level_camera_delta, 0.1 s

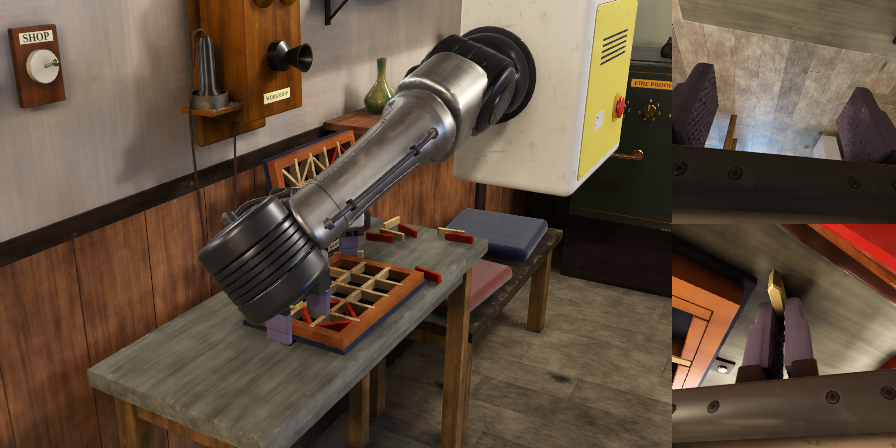R 25 643 1552, 0 100 1, -18 -1 98, 7. L -58 529 999, 1 100 1, 52 -1 85, 94. Camera 668, 0 35 94, 100 1 0

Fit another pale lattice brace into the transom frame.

R500485500500500500493
